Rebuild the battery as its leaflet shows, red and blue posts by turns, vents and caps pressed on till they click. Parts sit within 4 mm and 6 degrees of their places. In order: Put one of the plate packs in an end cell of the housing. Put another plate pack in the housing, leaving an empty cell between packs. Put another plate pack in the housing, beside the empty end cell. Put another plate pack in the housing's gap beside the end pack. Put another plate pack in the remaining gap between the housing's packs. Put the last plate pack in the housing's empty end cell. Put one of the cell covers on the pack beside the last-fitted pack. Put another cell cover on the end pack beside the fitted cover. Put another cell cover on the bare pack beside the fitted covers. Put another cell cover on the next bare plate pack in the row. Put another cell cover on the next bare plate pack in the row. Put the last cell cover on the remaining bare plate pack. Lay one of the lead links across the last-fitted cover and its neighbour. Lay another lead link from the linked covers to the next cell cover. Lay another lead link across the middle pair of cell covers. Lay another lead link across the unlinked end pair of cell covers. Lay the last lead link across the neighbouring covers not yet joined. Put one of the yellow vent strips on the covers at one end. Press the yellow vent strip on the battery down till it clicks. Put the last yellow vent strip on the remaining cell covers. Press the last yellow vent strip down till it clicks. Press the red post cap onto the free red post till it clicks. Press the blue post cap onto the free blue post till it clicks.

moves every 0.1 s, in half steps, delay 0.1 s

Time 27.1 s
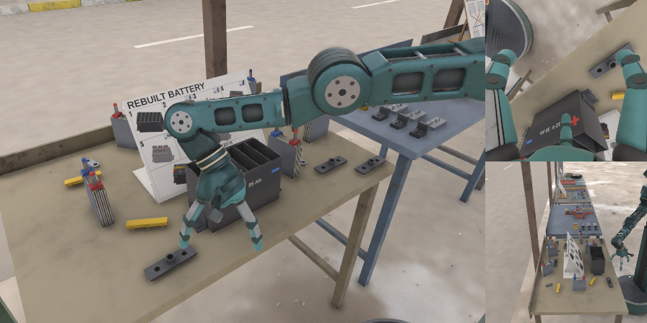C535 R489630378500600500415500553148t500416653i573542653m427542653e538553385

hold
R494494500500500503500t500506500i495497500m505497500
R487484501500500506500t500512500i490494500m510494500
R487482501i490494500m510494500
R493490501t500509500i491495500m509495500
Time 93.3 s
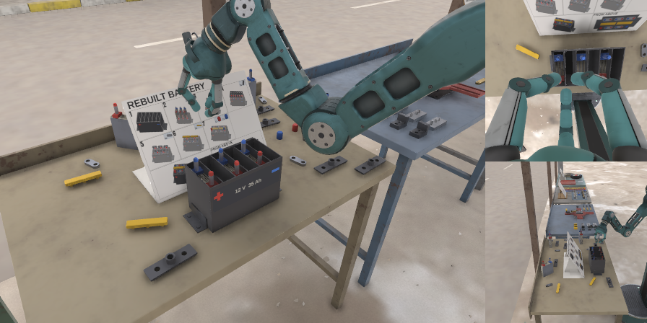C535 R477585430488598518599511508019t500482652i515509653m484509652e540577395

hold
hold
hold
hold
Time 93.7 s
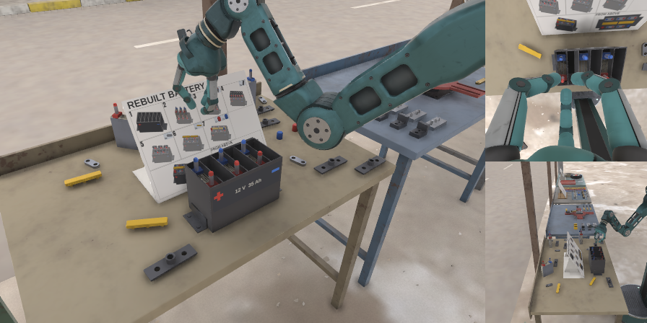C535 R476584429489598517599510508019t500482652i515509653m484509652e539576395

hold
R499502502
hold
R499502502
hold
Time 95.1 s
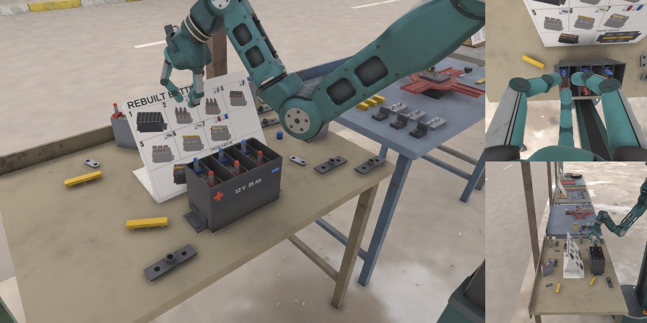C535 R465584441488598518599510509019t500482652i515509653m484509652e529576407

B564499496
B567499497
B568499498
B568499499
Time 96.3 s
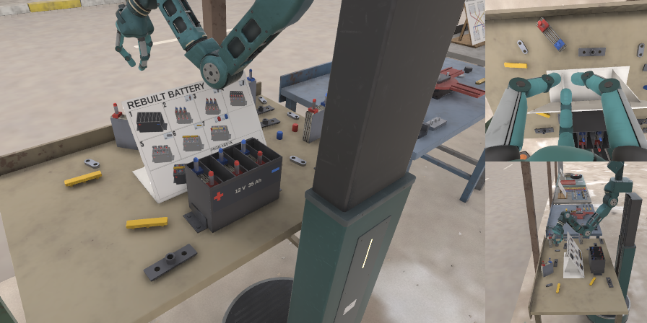C535 R422585502489598517599510508019t500482652i515509653m484509652e486576466

hold
hold
hold
hold
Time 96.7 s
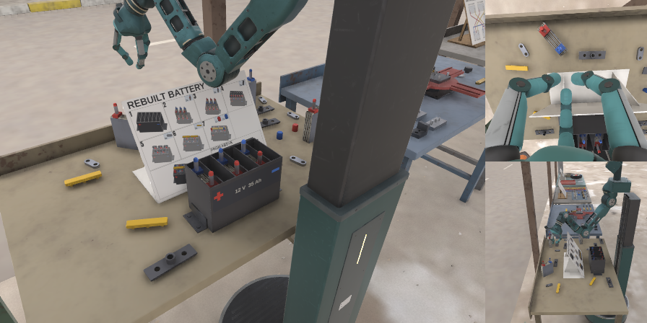C535 R420584503489598517599510508019t500482652i515509653m484509652e484576468

hold
hold
hold
hold
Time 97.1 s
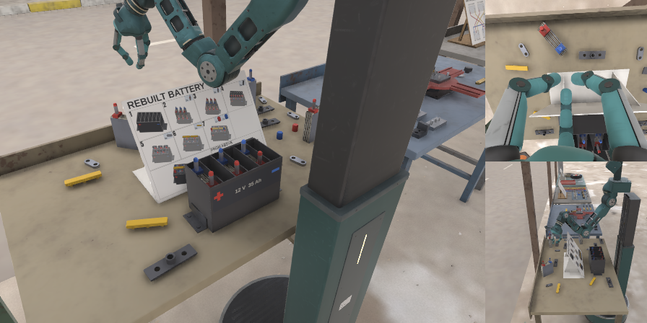C535 R420585503489598517599510508019t500482652i515509653m484509652e484576468

R497508501500492500500t500498500i502501500m499501500 B500500500
R493524505500484500500t500497500i503502500m497502500
R485542513500472500500
R479556516500460500500m498501500
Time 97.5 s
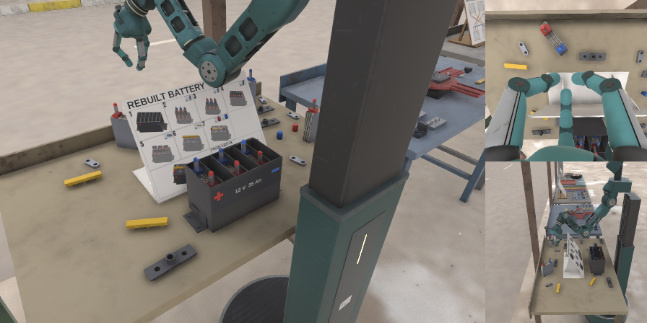C535 R420587503488598517599510514022t500481652i516510653m484510652e485576469

R474570521499450502500
R472578520499444502500
R472576520499444502500
R475568519499450502500
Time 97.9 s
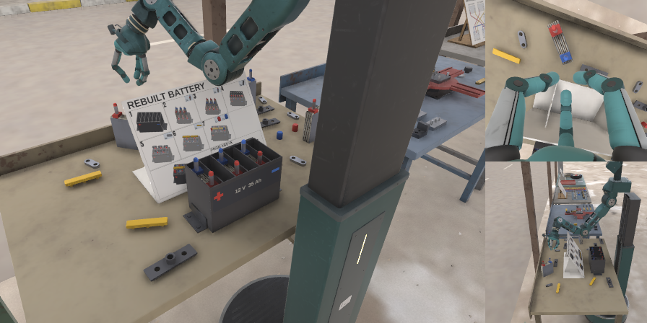C535 R414601507483598511588510547025t500479652i518511653m482511652e486576472

R481554515499462502500
R486538511502472501500
R493518505502484501500
hold
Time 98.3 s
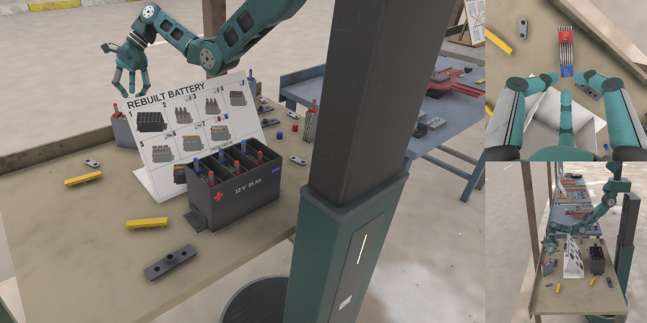C535 R410613510480598505570510571025t500479652i518511653m482511652e483571477

hold
hold
hold
R499514502
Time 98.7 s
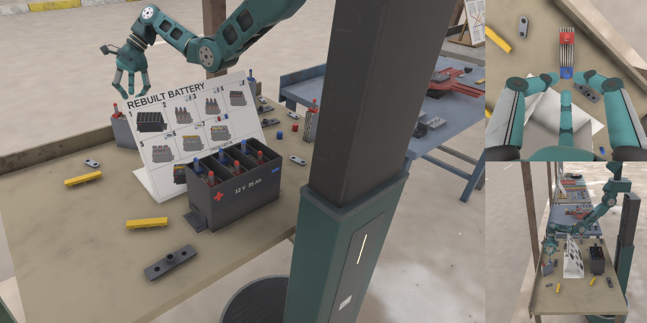C535 R410614510479598505568511572025t500479652i518511653m482511652e483570478

R499528502
R500538500498502499500
R500540500
R499536502
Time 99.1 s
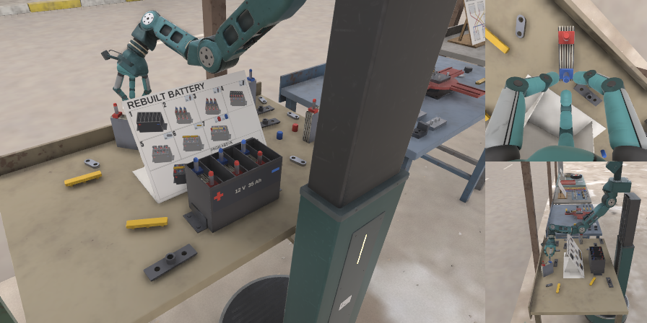C535 R409619510480598505569511572025t500479652i518511653m482511652e483570478

R499532502
R500524500
R501516498
hold
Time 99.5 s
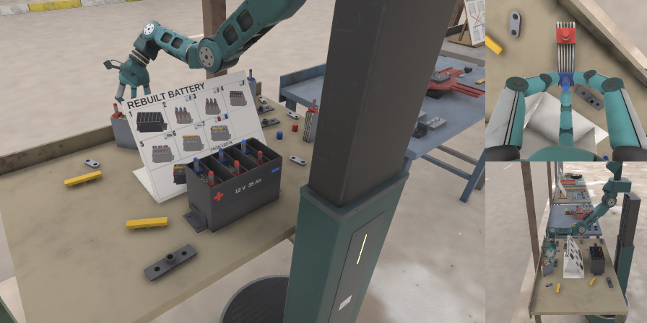C535 R409626510480598505569511572025t500479652i518511653m482511652e483570478

R500502500
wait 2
Rt500502500i497498500m502499500
Rt500504500i495497500m504498500
hold
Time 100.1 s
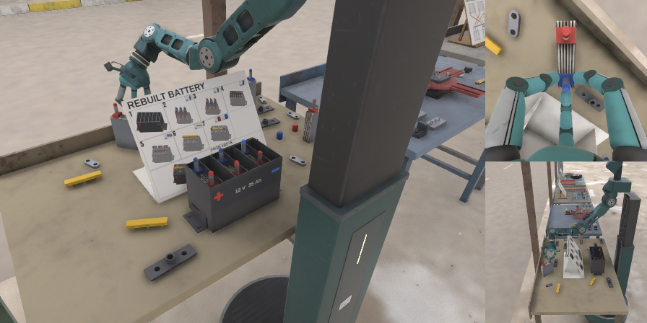C535 R409627510480598505569511572025t500479652i518510653m482511652e483570477

Rt500504500i495497500m504498500
Rt500504501i495497500m504498500
Rt500504501i495497500m504498500
Rt500505500i495497500m501500500
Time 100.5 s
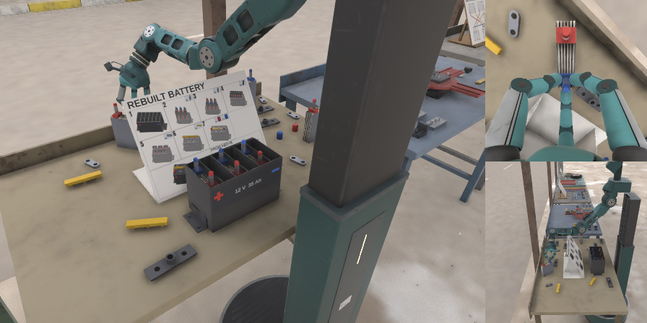C535 R409627510480598505569511572014t500484652i512507653m486508653e483570477

Rt500506500i495497500
Rt500506499i499500499
Rt500507496i490494493m511494494
Rt500519487i473485479m527484481
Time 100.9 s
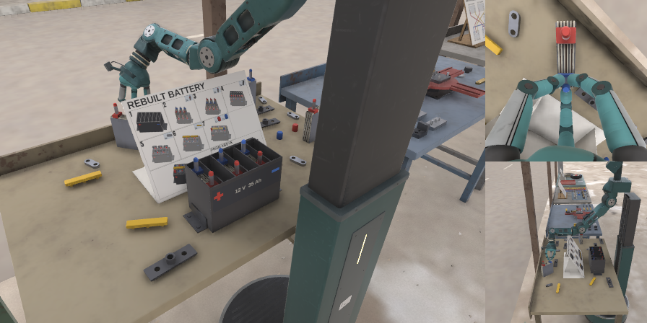C535 R409627510480598505569511572009t500489653i510506654m486508653e483570477

Rt500529478i461478463m539478465
Rt500530477i461478461m539478464
R502496501503500504500t500524484i467481471m533481473
R504496500504500509500t500522486i469483474m531482476
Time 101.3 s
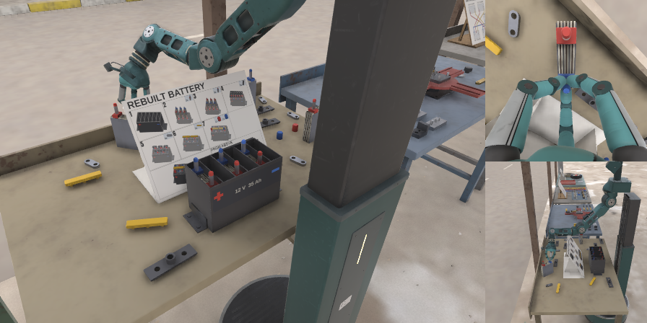C535 R409627510480598505569511572005t500491651i508505652m488507652e483570477

R504496500504500515500i469483474
R504492500504500520500i469483474
R504472500504500518500t500525482i465481468m535481471
R503448499504500515500t500524484i467482471m533482474
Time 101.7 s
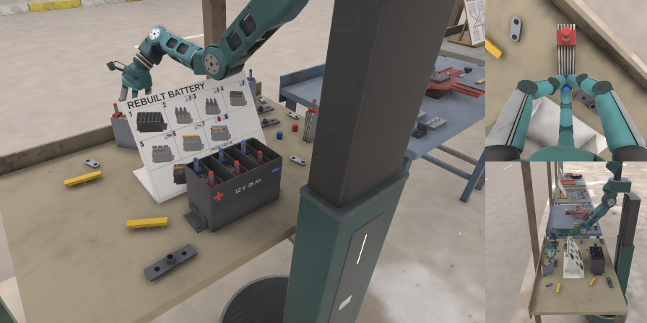C535 R409627510471596507568515572005t500491652i508505652m488507652e488575475

R499414497504504511500t500527480i463480465m536480469
R499388493504508506500t500530477i460478459m539478465
R496384485503518504500t500531476i459477457m540477462
R494398477501528503500i459477457
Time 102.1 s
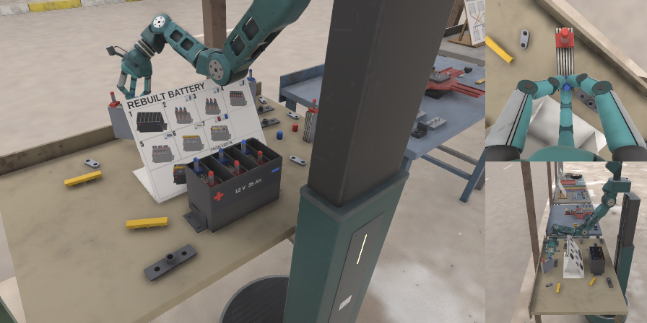C535 R409613510466594510569517570006t500491652i509505653m488507652e490577474

R491408473501534503500i459478457
R490412475501536503500
R490414475500536504500
R491416473503534504500i459478456m540478462
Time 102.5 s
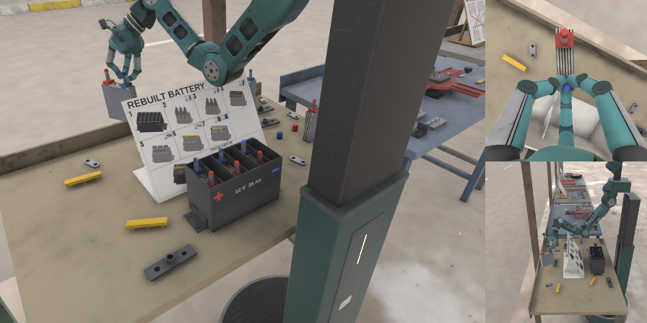C535 R408594505470594517584517552005t500491651i509505653m488507652e486576470

R493420474503532504500
R496426478503530504500i459478456m540478462
R496436480503526504500i459478456m540478463
R497446483501520503500i459478456m540478463
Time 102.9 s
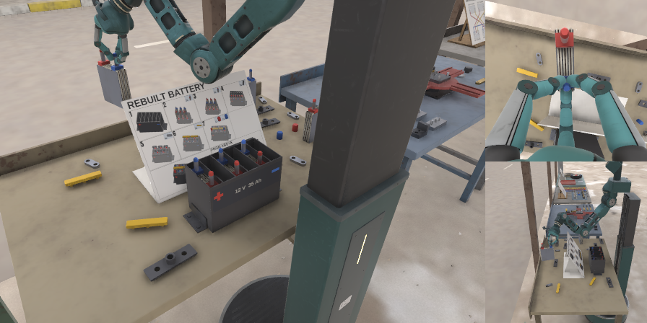C535 R406579500474594524594518531005t500491651i509505653m488507652e479573467

R499460488502514501500i459478456m540478463
R500470491504510502500i459478456m540478463
Ri459478456m540478463
R504488497503502504500i459478456m540478463
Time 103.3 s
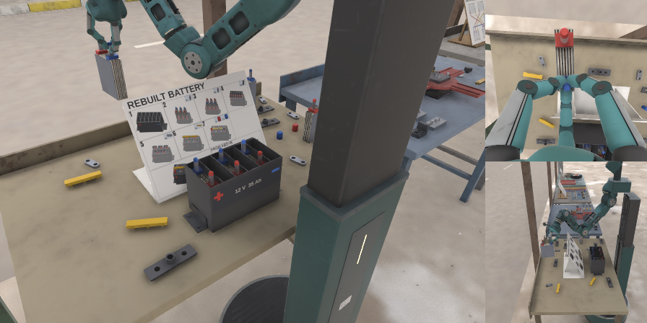C535 R404571498478594527597517519005t500491651i509505653m488507652e474569466

Ri459478456m540478463
Ri459478456m540478463
Ri458478456m540479463
Ri458478456m540479463
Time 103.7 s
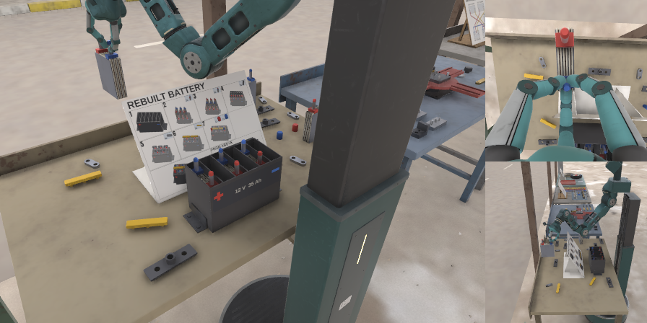C535 R404571498477593528597518518005t500491651i509505653m488507652e474569466

R504490496i458478456m540479463
R506488496i458478455m540479463
R506488496504500502500i458478455m540479463
Ri458478455m540479463
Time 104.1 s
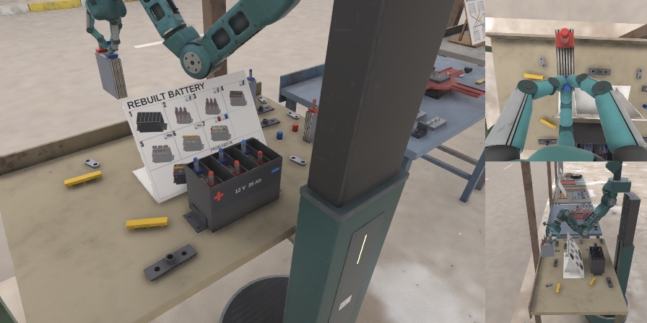C535 R405571498478593528597518518005t500491651i508505653m488507652e474569465

Ri458478455m541479463
Ri458479455m541479463
R504492497i458479455m541479463 B499500502
Ri458479455m541479463 B497500509
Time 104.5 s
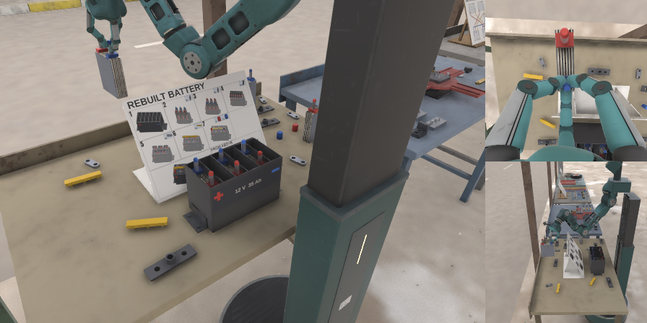C535 R405571498478593528597518519005t500491651i508505653m488507652e474569465

Ri458479455m541479463 B494500519
Ri458479455m541479463 B491500530
R503490490i458479455m541479463 B488500540
Ri458479455m541479463 B485499549
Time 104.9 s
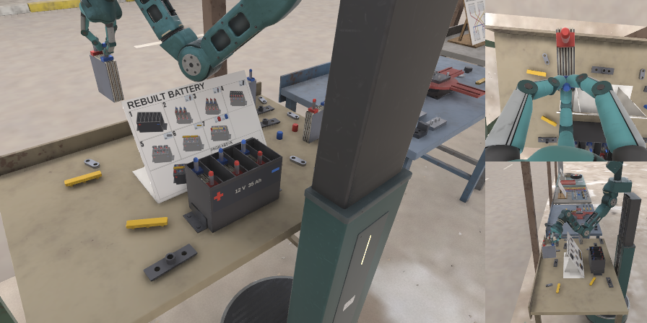C535 R402571490476593527596518523005t500491651i508505653m488507652e474569460

Ri458479455m541479463 B482499558
R506490494i458479455m541479463 B480499564
Ri458479455m541479464 B478499570
Ri458479455m541480464 B476498575
